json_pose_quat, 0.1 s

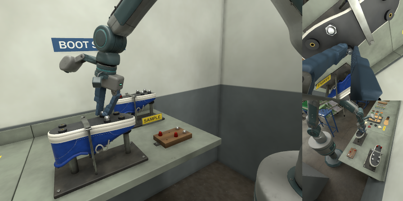R 614 217 189, 28 15 -95, 83 46 32, 15. Camera 88 420 353, 74 -63 -25, -66 -75 -7
{"arm": {"position": [0.614, 0.217, 0.189], "rotation": [0.086, 0.502, 0.849, 0.137], "gripper": 0.015}}

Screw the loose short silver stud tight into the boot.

{"arm": {"position": [0.614, 0.215, 0.188], "rotation": [0.110, 0.662, 0.731, 0.121], "gripper": 0.009}}
